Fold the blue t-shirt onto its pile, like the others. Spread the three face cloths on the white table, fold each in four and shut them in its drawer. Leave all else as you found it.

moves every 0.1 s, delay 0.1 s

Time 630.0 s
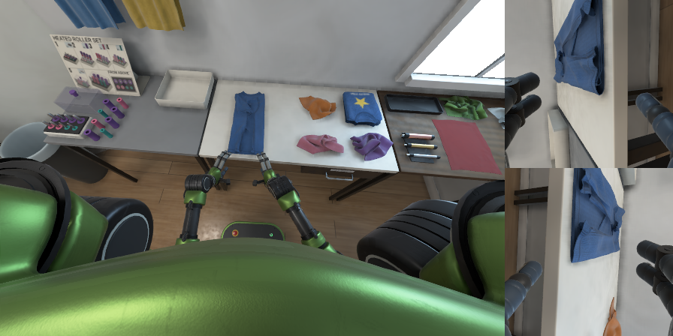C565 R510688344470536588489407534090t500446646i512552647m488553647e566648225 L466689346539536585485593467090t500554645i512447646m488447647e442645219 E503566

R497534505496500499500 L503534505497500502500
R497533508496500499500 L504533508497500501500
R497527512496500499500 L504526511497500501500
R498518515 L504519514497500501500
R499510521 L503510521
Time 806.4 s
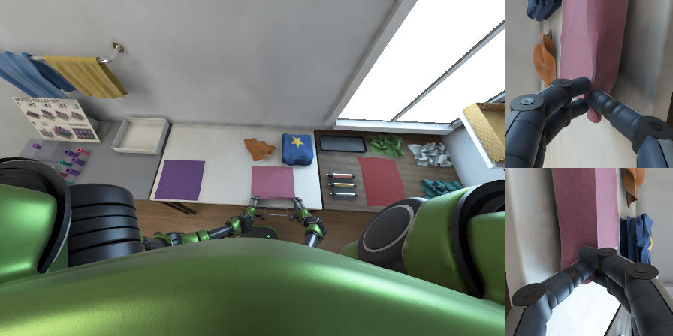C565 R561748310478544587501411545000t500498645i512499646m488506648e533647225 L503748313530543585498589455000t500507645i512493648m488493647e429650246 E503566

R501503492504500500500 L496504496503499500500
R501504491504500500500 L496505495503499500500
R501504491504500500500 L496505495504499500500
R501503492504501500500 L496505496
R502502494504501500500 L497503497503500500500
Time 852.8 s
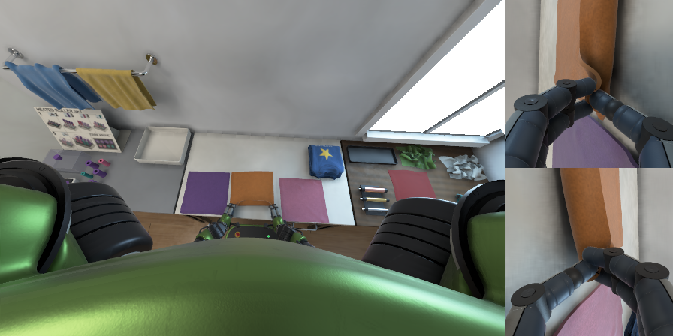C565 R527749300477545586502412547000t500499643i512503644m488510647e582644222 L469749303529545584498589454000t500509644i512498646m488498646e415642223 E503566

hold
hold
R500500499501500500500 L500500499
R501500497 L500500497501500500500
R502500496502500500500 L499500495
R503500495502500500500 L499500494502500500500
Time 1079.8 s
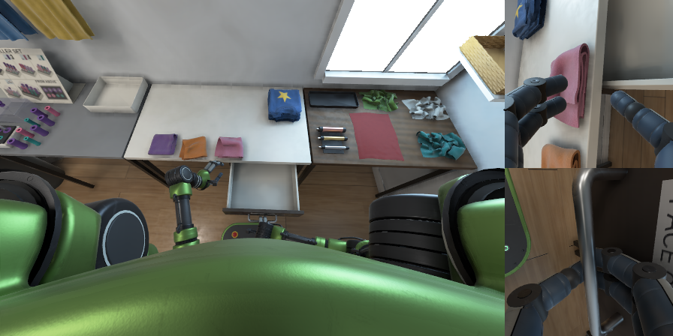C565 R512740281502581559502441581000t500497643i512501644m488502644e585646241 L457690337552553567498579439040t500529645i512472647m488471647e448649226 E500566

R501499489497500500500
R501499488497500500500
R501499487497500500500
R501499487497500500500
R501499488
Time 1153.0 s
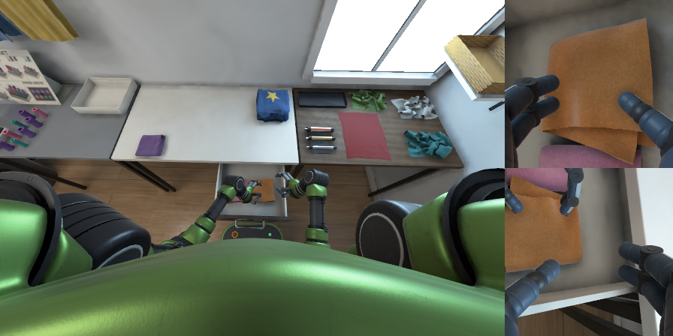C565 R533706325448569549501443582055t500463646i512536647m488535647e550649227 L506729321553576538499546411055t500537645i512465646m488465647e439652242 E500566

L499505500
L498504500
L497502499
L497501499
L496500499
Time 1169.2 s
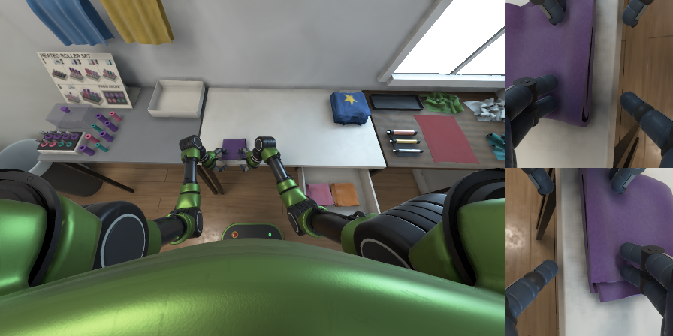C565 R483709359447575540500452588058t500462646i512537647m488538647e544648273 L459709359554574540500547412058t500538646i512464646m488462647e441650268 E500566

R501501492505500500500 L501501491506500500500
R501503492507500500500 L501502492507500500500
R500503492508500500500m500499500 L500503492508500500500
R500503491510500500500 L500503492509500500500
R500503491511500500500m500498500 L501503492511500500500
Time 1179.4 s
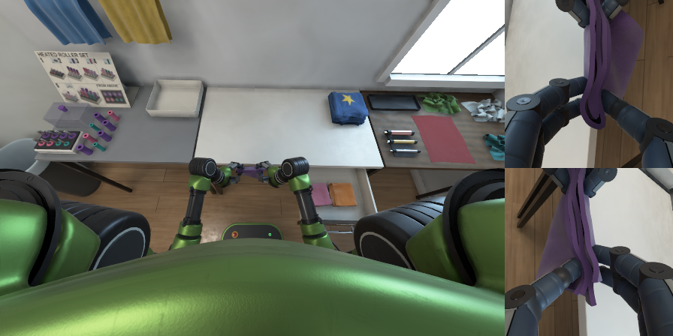C565 R508682333447563557500433574005t500488646i512509647m488511647e558650233 L484683333553563557500567426005t500515646i512492647m488492647e440650231 E500566

B496455501
B496449501
B496444500
B495439500
B494436501
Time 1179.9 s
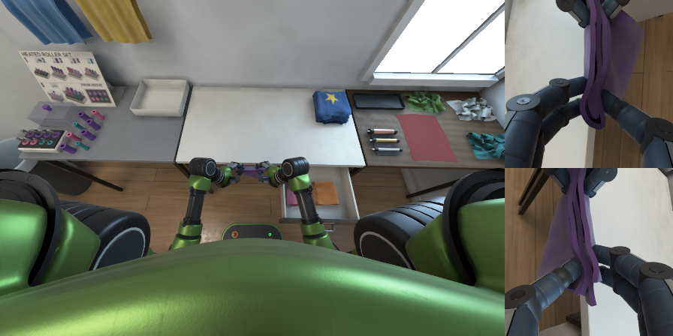C565 R507682333447563557500433574005t500488646i512509647m488511647e555650233 L483682334553563557500567426005t500515646i512492647m488492647e437650231 E500566

B494434501
B494433501
B495434501
B495437501
B495441500
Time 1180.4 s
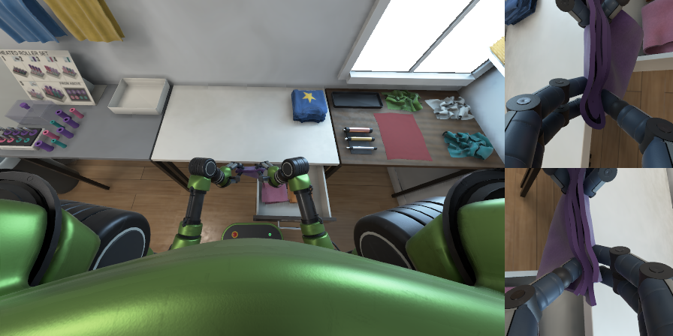C565 R506682334447563557500433574005t500488646i512509647m488511647e554650233 L483682334553563557500567426005t500515646i512492647m488492647e435650232 E500566

B495447500
B496453501
B497461501
B498469500
B498478500
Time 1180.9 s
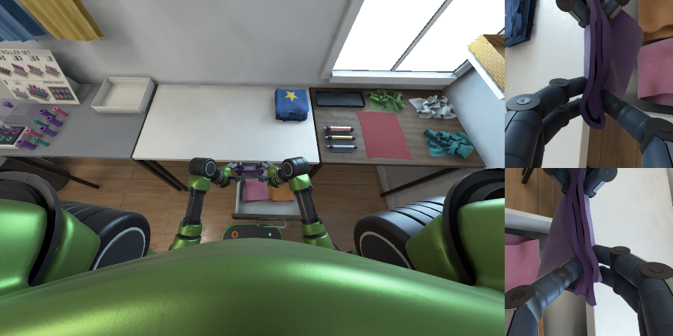C565 R506682334447563557500433574005t500488646i512509647m488511647e555650233 L483682334553563557500567426005t500515646i512492647m488492647e437650231 E500566

B499487500
hold
hold
hold
hold
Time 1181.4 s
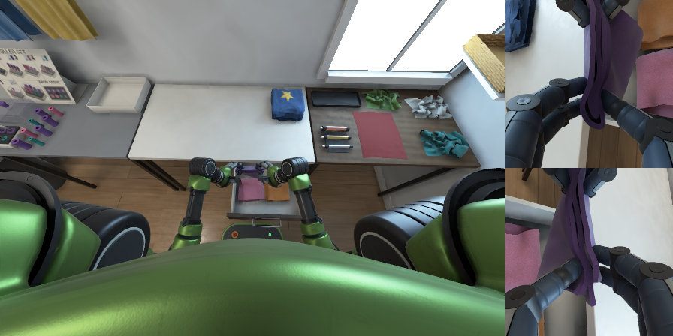C565 R507682333447563557500433574005t500488646i512509647m488511647e558650233 L483682334553563557500567426005t500515646i512492647m488492647e440650231 E500566

hold
hold
hold
hold
hold
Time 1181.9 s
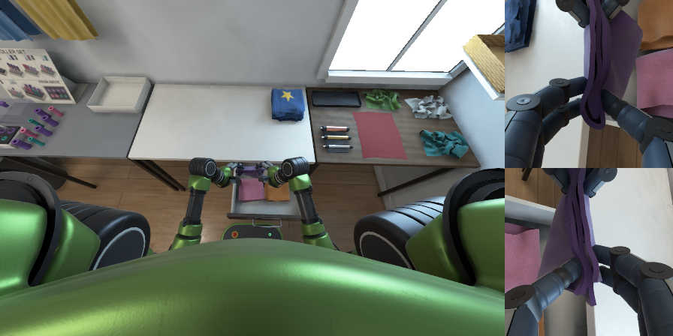C565 R507682333447563557500433574005t500488646i512509647m488511647e558650233 L483682334553563557500567426005t500515646i512492647m488492647e439650231 E500566

hold
hold
R500501500 L501501500
R501502502 L501502502
R501504504 L500504504
R501505506 L500505506
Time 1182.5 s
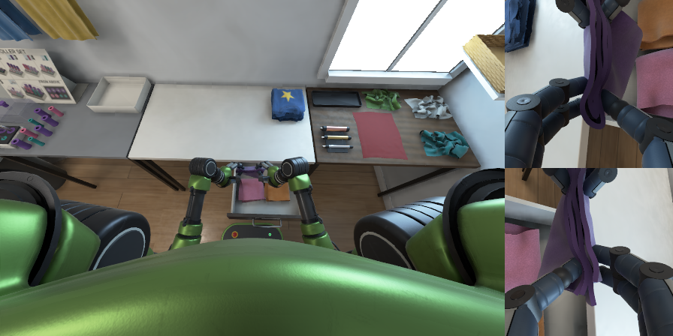C565 R507683334447563557500433574005t500488646i512509646m488511647e558650233 L483683334553563557500567426005t500515646i512492647m488492647e440650231 E500566

R501508507 L501507507
R501510507 L501509508
R501511508 L501511508
R501512509 L501513509
R501513510 L502514509
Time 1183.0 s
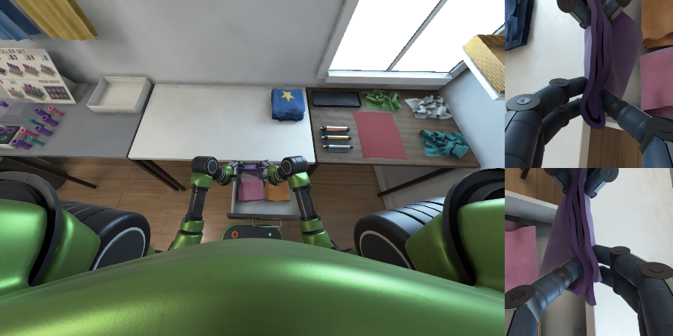C565 R507687337447563557500433574005t500488646i512509646m488511647e557651235 L484687337553563557500567426005t500515646i512492647m488492647e440651234 E500566

R502515509 L502515509
R502515507 L501515507
R502515506 L501515506
R501516505 L501515505
R501517505 L501516505
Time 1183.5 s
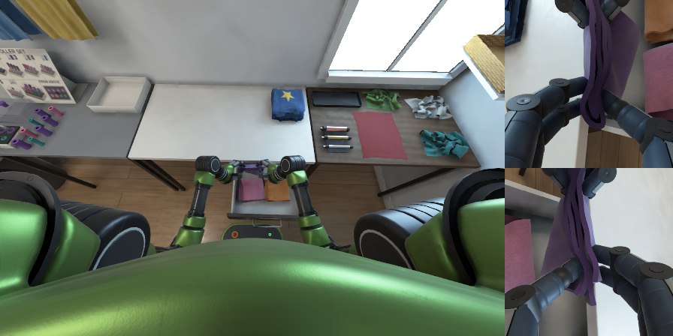C565 R508693341447563557500433574005t500488646i512509646m488511647e556651239 L484694341553563557500567426005t500515646i512492647m488492647e441651238 E500566

R501518505 L501518505
R502518504 L501519504
R502518503 L501518503
R501517502 L501517502
R501514500 L501514499
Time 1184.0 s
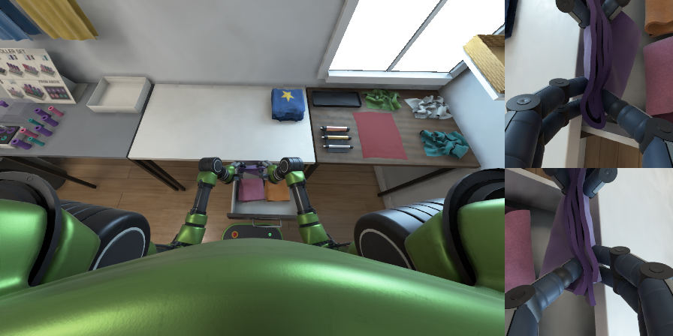C565 R508702344447563557500433574005t500488646i512509646m488511647e555651241 L485702344553563557500567426005t500515646i512492647m488492647e441651240 E500566

R501511496 L501511496
R501509490 L500509490
R500508484 L500508485
R500508482 L500508481499500500500
R500508481499501500500 L500508481
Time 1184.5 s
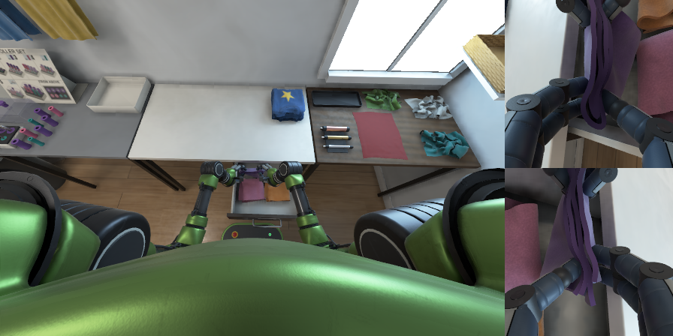C565 R509708341447563557500433574005t500488646i512509646m488511647e556651239 L485708342553563557500567426005t500515646i512492647m488492647e441651238 E500566

R500509484 L500509484498500500500
R500510486498500500500 L500510486
R500510489 L500509489498500500500
R500508492498500500500 L500509491498500500500
R500507493 L500507493
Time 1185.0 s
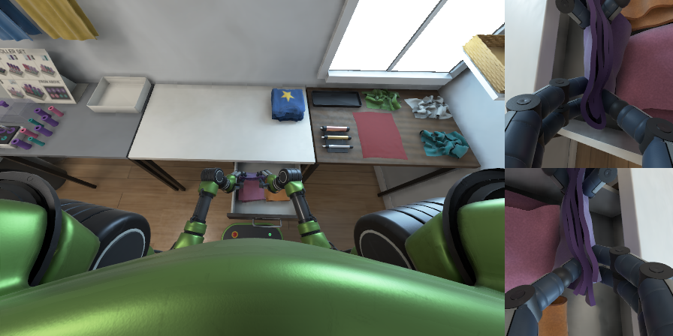C565 R508712335447564556500434575005t500488646i512509646m488511647e557650234 L485712335553564555500566425005t500515646i512492647m488492647e440650234 E500566

R500505495 L499505495
R500503496499500500500 L499503497499500500500
R500501498
hold
hold
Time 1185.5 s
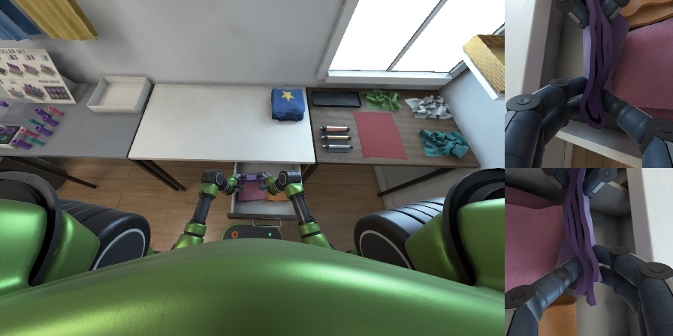C565 R508714333447565555501435576005t500488646i512509646m488511647e557650233 L485714333553565554500564423005t500515646i512492647m488492647e439650233 E500566

R500501498 L500500498
R500502497499500500500 L500502496
R500504494 L500504494499500500500
R501505492498500500500 L500506492498500500500
R501507490498500500500 L500507491498500500500
R501509490498500500500 L501508489497500500500
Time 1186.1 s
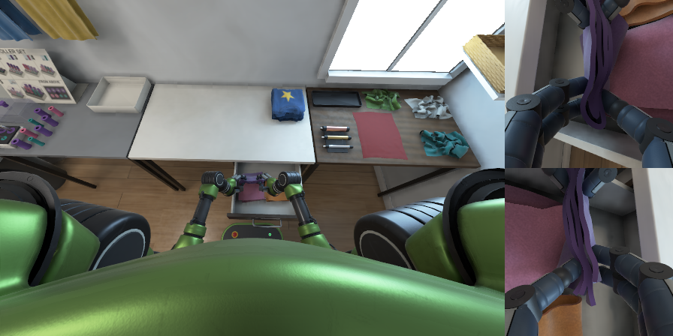C565 R508716331447566554500437577005t500488646i512509646m488511647e557650233 L485716332553566554500563423005t500515646i512492647m488492647e439650232 E500566

R500510489498500500500 L501509489497500500500
R500510488497500500500 L500510488497500500500
R500509488497500500500 L500510488497500500500
R500509488496500500500 L500510488497500500500
R500510489496500500500t500528484 L500510489496500500500
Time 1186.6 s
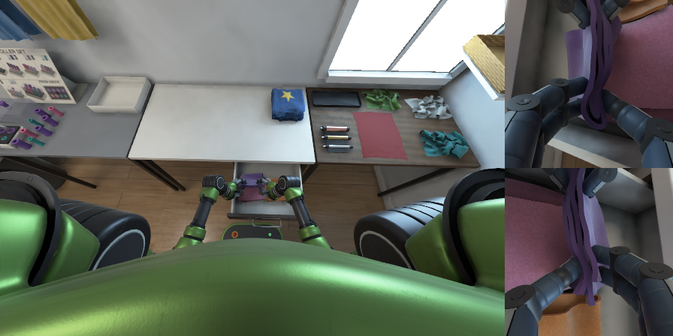C565 R509720327447568552500439580005t500488646i512509646m488511647e558650231 L485720327553568551500560420005t500515646i512492647m488493647e439650231 E500566

R500510489496500500500 L500510489496500500500
R500510488496500500500 L500510489496500500500
R500509488496500500500 L500509488496500500500
R500509488496500500500 L500509488496500500500
R500508488496500500500 L500508488496500500500
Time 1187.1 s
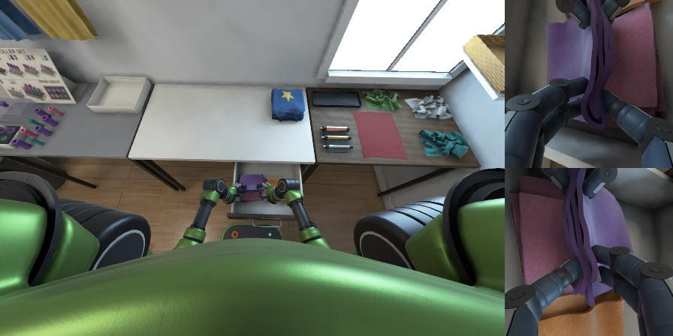C565 R509725321447571547500444583005t500488646i512509646m488511647e558650230 L485725322553571547500556417005t500515646i512492647m488493647e438650230 E500566

R500508489496500500500 L500508489496500500500
R500507490497500500500 L500506490496500500500
R500505492497500500500 L500505492
R500503494 L499503494498500500500
hold
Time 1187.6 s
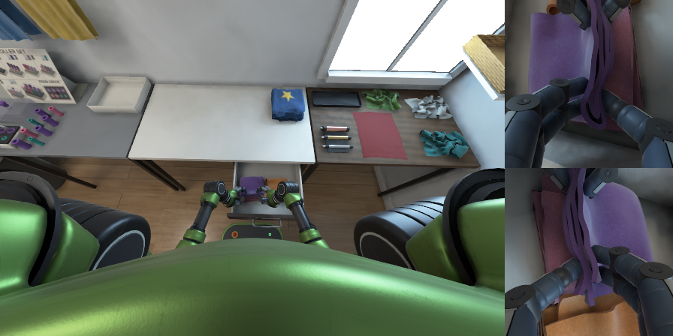C565 R508729317447573544500449586005t500488646i512509646m488511647e559649229 L485728317553573543500551414005t500515646i512492647m488493647e438649229 E500566

hold
L500500499
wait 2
L500500499
R500501499t500520489i500488494m500486493 L500501499t500481490i500513493m500513493
Rt500498497i500507499m500505498 L500501498t500500497i500493498m500493498
R500502498t500480499i500521500m500521500 L500501498t500518500i500480500m500480500
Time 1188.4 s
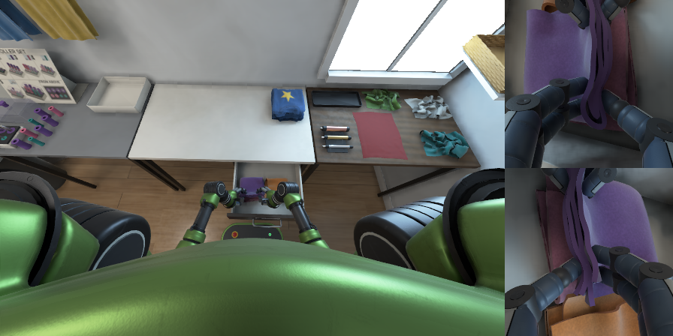C565 R508729316447573543500450586006t500487646i512509646m488512647e559649229 L485729316553574542499550413006t500515646i512492647m488492647e438649229 E500566

R500501497t500476500i500523501m500524501 L500501497t500522500i500477500m500474500
R500500496t500477500i500523500m500520500 L500500497t500521500i500476500m500476500
R500499496t500490500i500511500m500509500 L500499496t500509500i500487500m500487500
R500498496t500498500 L500498496t500502500i500495500m500496500
R500498496 L500498496
